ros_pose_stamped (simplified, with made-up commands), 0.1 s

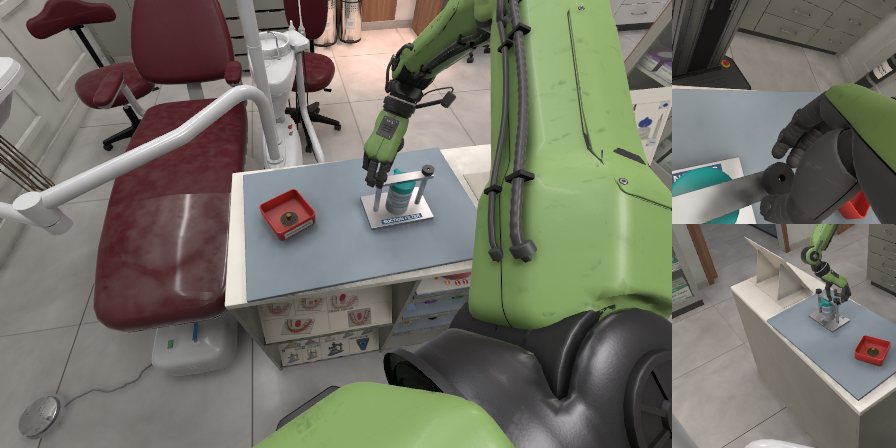R 475 -379 156, 8 -5 -100, -45 89 -8, 34, tips 15 22 124, 24 72 126, 7 72 125, -10 40 65. Base. Camera 113 -38 635, 50 -30 -81, -52 -86 0
pose: {position: {x: 0.4748, y: -0.3793, z: 0.1555}, orientation: {x: -0.232, y: 0.971, z: -0.034, w: 0.033}}
gripper: {position: 0.0345}
thumb: {thumb_x: 0.0152, thumb_y: 0.0223, thumb_z: 0.1243}
index: {index_x: 0.0240, index_y: 0.0719, index_z: 0.1258}
middle: {middle_x: 0.0065, middle_y: 0.0717, middle_z: 0.1251}
ring: {ring_x: -0.0099, ring_y: 0.0405, ring_z: 0.0653}
base: {forward: 0.0000, left: 0.0000, turn_left: 0.000}

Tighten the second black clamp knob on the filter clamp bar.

pose: {position: {x: 0.4755, y: -0.3798, z: 0.1538}, orientation: {x: -0.346, y: 0.936, z: 0.002, w: 0.056}}
thumb: {thumb_x: 0.0153, thumb_y: 0.0221, thumb_z: 0.1244}
index: {index_x: 0.0240, index_y: 0.0720, index_z: 0.1257}
middle: {middle_x: 0.0065, middle_y: 0.0718, middle_z: 0.1251}
ring: {ring_x: -0.0100, ring_y: 0.0407, ring_z: 0.0650}
base: {forward: 0.0000, left: 0.0001, turn_left: 0.000}
